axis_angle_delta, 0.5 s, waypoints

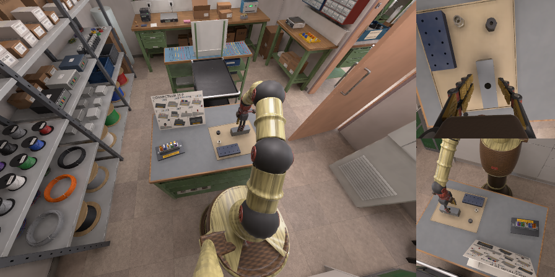R 672 -226 113, -1 1 -100, 100 -8 -1, 64. Base. Camera 49 172 1028, 52 -11 -85, -22 -98 0

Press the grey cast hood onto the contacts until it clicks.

position: 0.4 -2.9 -1.4; rotation: -0.08 -0.02 1.00 5.3
base: 0.0 0.0 0.0
